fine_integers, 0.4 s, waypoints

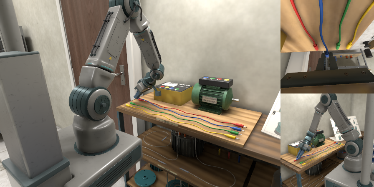R 488 145 56, 6 69 -72, -100 6 -3, 10. Camera -292 -500 406, 74 59 -31, 61 -79 -6
48836,14480,5607,-17145,17992,6567,1019

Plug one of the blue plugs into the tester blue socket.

48675,14513,12485,-21351,15721,2951,0
